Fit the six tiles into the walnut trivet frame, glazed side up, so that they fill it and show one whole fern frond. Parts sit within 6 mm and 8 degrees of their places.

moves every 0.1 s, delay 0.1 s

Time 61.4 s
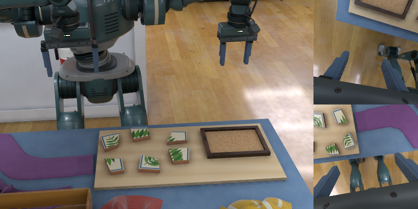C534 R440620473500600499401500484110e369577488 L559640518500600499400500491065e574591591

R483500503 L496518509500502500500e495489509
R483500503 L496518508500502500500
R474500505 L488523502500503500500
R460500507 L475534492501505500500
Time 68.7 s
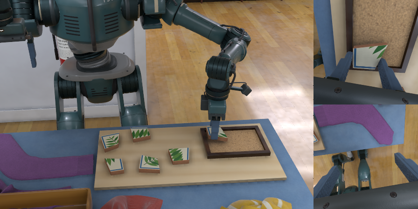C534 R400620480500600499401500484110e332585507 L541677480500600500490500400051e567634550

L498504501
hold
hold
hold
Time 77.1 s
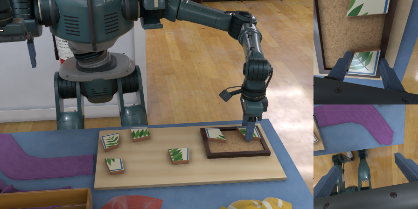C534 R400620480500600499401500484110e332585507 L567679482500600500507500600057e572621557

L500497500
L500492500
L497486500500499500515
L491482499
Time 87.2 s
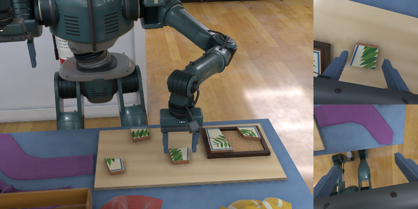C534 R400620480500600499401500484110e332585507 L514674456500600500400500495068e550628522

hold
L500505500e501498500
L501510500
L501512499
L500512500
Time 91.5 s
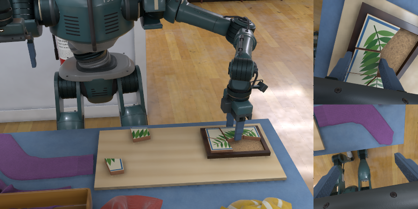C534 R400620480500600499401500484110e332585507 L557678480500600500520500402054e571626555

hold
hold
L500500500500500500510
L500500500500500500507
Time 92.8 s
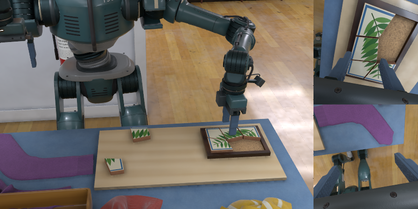C534 R400620480500600499401500484110e332585507 L546671476500600500503500400055e569625550

L447498479500526500500
L441500477500528500500
L440500476500528500500e473504459
L441500476500529500500e470502460
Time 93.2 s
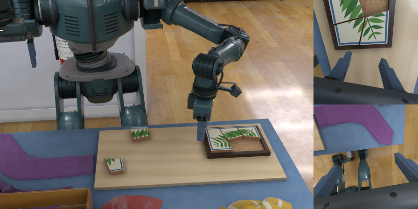C534 R400620480500600499401500484110e332585507 L525670468500600500467500405055e560628534

L441500476500529500500e467500461
L441501477500528500500
L441500477500528500500
L441500477500529500500
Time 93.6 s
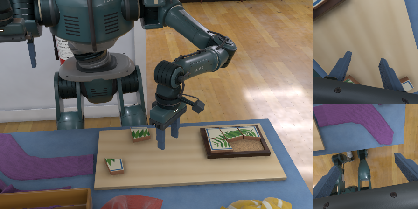C534 R400620480500600499401500484110e332585507 L500670458500600500432501427055e544628518

L440501476500529501500
L444502477499527501500
L450504480499524500500
L461507485499519500500
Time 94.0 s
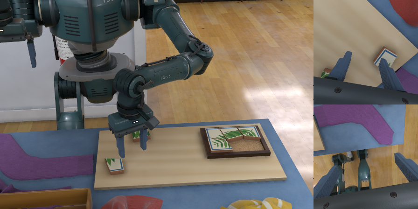C534 R400620480500600499401500484110e332585507 L474671448501600500407501463055e525627506

L474510490500513500500
L487509494500507500500
hold
L499501500
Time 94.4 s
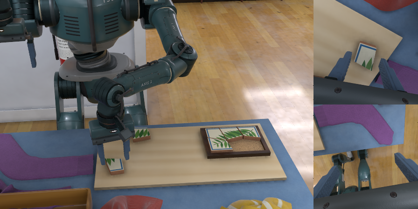C534 R400620480500600499401500484110e332585507 L469674446501600500404501471055e517626504

hold
hold
L501505499
L502510498500500501500e502501501
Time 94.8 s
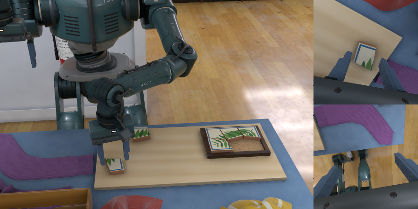C534 R400620480500600499401500484110e332585507 L469675446501600500404501471055e517627504

L502512498
L502511499
L500508500
L500505500500500500474
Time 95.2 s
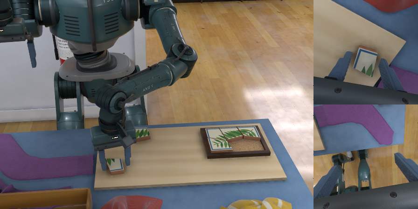C534 R400620480500600499401500484110e332585507 L470679446500600500404500471055e517628505

hold
hold
hold
hold
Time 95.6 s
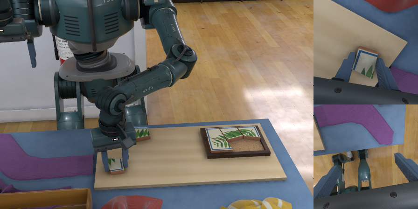C534 R400620480500600499401500484110e332585507 L470680446500600500404500471041e517628505

hold
L500499500
L500493500
L501486500
L506480501
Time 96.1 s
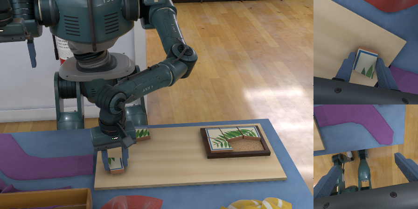C534 R400620480500600499401500484110e332585507 L470677446500600500404500471041e517627504

L514477503
L527481506500501500500
L539488508
L552495510500502500500
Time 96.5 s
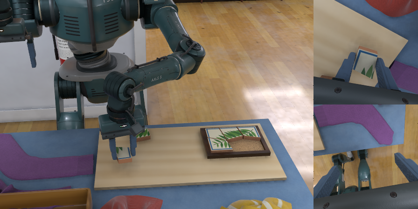C534 R400620480500600499401500484110e332585507 L480670448500600500404500472041e527625507

L557498512500503500500e543500521
L560500512e543497524
L560500512500502500500
L561500512500502500500
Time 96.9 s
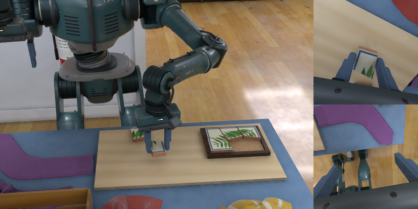C534 R400620480500600499401500484110e332585507 L508669453499600499403499476041e545625517

L560500513501503500500
L559500513501503499500
L560499512500502499500
L559500512500502500500
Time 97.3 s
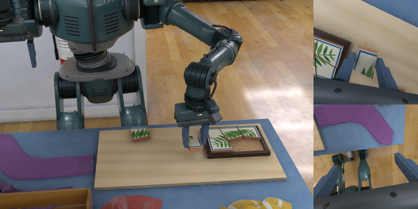C534 R400620480500600499401500484110e332585507 L534669458500600500402500479041e557624528

L560500512500502500500e521492526
L560500512500502499500
L560500512500502499500
L554503511500502500500
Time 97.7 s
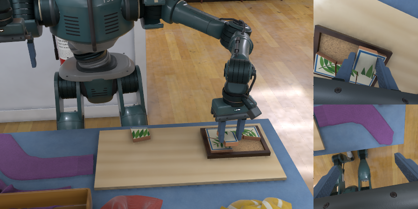C534 R400620480500600499401500484110e332585507 L556669463500600500402500482041e564621538

L546505510500502500500
L532508507
L520510504500501499500
L509507501
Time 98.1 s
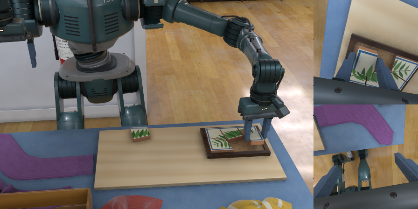C534 R400620480500600499401500484110e332585507 L571673466500600500401500484041e566621541

hold
hold
hold
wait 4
L498502501
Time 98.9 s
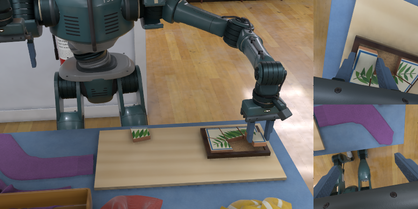C534 R400620480500600499401500484110e332585507 L571673466500600500401500485041e566621541

L497505501
L499508501
L500508501
L501508500
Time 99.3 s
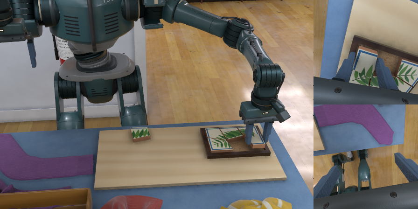C534 R400620480500600499401500484110e332585507 L571677466500600500401500485041e566622542

L501508500
L501506500
L500504500
hold
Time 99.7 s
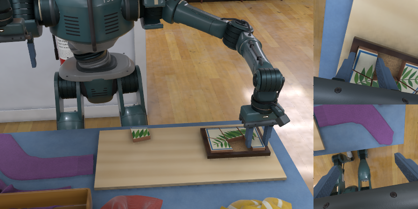C534 R400620480500600499401500484110e332585507 L571679466500600500401500484041e566623542

hold
L500501500500500500510
L500501500500500500507
hold
